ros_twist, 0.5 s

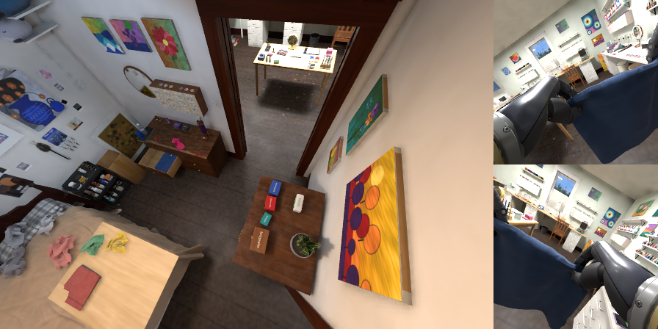R 500 -91 338, 52 21 -83, 85 0 53, 3, tips 14 42 122, 18 61 126, 4 59 125, -12 54 122, -28 55 109. L 501 99 338, 52 -21 -83, -85 0 -53, 2, tips 19 -43 123, 24 -61 126, 5 -58 126, -13 -53 122, -27 -54 109. Base. Camera -1587 1288 1782, 44 18 -88, 24 -97 -8

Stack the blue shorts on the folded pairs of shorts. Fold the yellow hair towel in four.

right_twist: {linear: {x: -0.003, y: 0.000, z: 0.002}, angular: {x: 0.00, y: 0.00, z: 0.00}}
right_gripper: {position: 0.000}
right_thumb: {thumb_x: 0.000, thumb_y: 0.000, thumb_z: 0.000}
right_index: {index_x: 0.000, index_y: 0.000, index_z: 0.000}
right_middle: {middle_x: 0.000, middle_y: 0.000, middle_z: 0.000}
right_ring: {ring_x: 0.000, ring_y: 0.000, ring_z: 0.000}
right_little: {little_x: 0.000, little_y: 0.000, little_z: 0.000}
left_twist: {linear: {x: -0.003, y: -0.001, z: 0.001}, angular: {x: 0.00, y: 0.00, z: 0.00}}
left_gripper: {position: 0.000}
left_thumb: {thumb_x: 0.000, thumb_y: 0.000, thumb_z: 0.000}
left_index: {index_x: 0.000, index_y: 0.000, index_z: 0.000}
left_middle: {middle_x: 0.000, middle_y: 0.000, middle_z: 0.000}
left_ring: {ring_x: 0.000, ring_y: 0.000, ring_z: 0.000}
left_little: {little_x: 0.000, little_y: 0.000, little_z: 0.000}
cmd_vel: {linear: {x: 0.035, y: 0.000}, angular: {z: 0.054}}
